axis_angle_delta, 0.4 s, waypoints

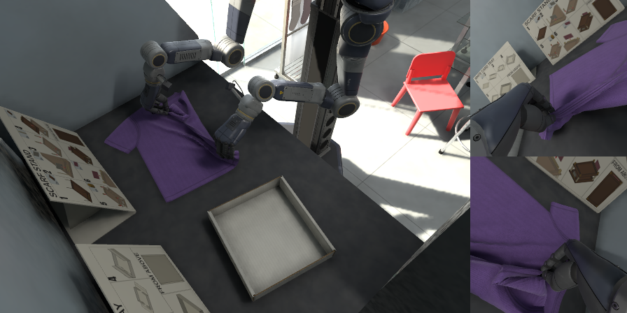R 507 -220 791, -39 7 -92, 90 -15 -40, 0, tips 15 39 122, 22 47 125, 4 46 125, -13 47 122, -27 49 110. L 470 82 820, 22 3 -98, -97 -6 -22, 0, tips 15 -38 125, 19 -53 126, 3 -51 126, -12 -47 122, -27 -49 110. Base. Camera 841 646 1738, -34 -47 -82, -77 64 -4

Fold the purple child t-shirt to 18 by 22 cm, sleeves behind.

right position: 0.3 0.0 0.0; thumb: 0.5 3.0 -1.6; index: -0.3 -1.9 -1.0; middle: 0.1 -0.9 -0.5; ring: 0.0 0.0 0.0; little: 0.0 0.0 0.0
left position: 1.3 0.3 -0.4; rotation: -0.05 0.93 -0.36 11.6; thumb: 0.2 -1.9 -0.7; index: 0.0 1.4 -0.6; middle: 0.1 0.6 -0.3; ring: 0.0 0.0 0.0; little: 0.0 -0.1 0.0
base: 0.0 0.0 0.0
